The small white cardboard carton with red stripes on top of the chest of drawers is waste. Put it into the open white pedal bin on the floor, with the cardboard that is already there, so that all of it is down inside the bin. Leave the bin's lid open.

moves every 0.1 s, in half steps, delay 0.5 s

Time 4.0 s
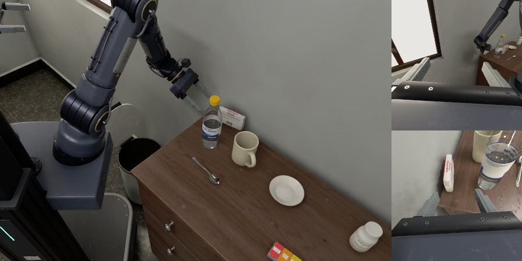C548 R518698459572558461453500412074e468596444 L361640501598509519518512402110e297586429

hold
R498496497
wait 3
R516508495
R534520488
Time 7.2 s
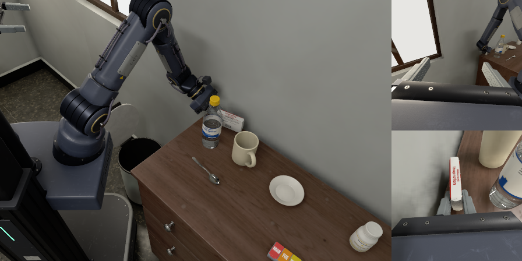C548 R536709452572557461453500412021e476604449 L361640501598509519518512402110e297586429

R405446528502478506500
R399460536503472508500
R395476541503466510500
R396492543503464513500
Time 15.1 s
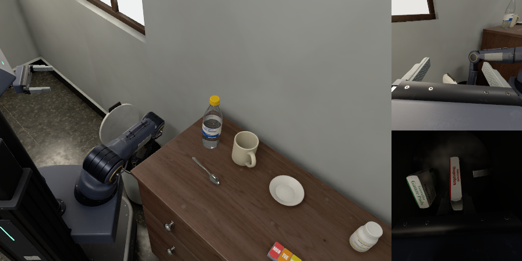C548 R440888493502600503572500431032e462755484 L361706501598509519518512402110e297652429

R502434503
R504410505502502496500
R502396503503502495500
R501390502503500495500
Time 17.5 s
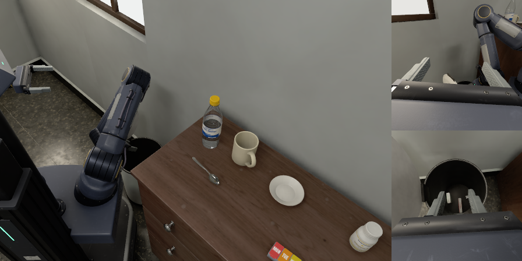C548 R434799488544578545571500430047e452691483 L361706501598509519518512402110e297652429

hold
hold
hold
R502500499
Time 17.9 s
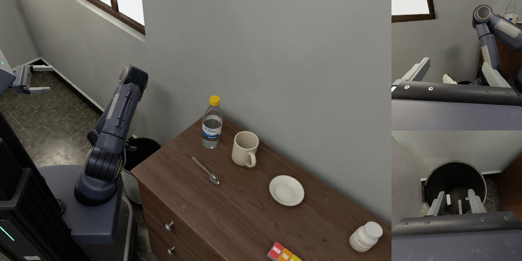C548 R434798488546576546571500430047e449692484 L361706501598509519518512402110e297652429

hold
hold
hold
hold
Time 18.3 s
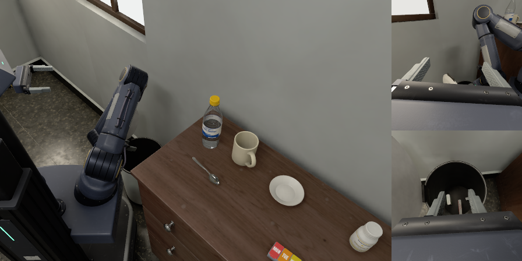C548 R434798488546576546571500430047e449692484 L361706501598509519518512402110e297652429

hold
hold
hold
hold
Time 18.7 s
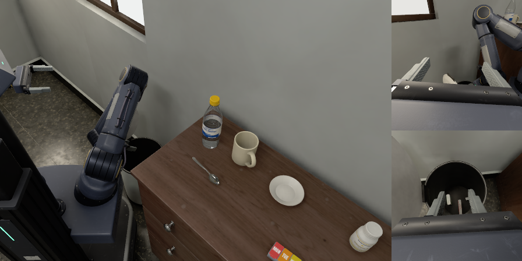C548 R434798488546576546571500430047e449692484 L361706501598509519518512402110e297652429

done
